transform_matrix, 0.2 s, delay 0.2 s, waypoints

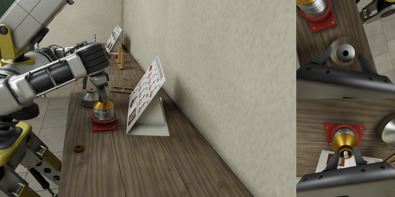R 305 162 127, 19 9 -98, -43 90 0, 42. L 225 357 93, -13 -34 -93, -94 35 0, 83. Base. Camera 423 -793 561, 8 91 -41, 100 -6 6
right matrix: -0.880 -0.434 0.194 0.305 -0.424 0.901 0.094 0.162 -0.216 0.000 -0.976 0.127; gripper: 0.042
left matrix: -0.328 -0.935 -0.133 0.225 -0.871 0.354 -0.342 0.357 0.367 0.004 -0.930 0.093; gripper: 0.083
base: 0.000 0.000 0.000

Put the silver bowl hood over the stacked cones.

right matrix: -0.879 -0.434 0.196 0.305 -0.423 0.901 0.095 0.161 -0.217 0.000 -0.976 0.118; gripper: 0.032
left matrix: -0.328 -0.936 -0.131 0.225 -0.871 0.353 -0.341 0.357 0.365 0.003 -0.931 0.092
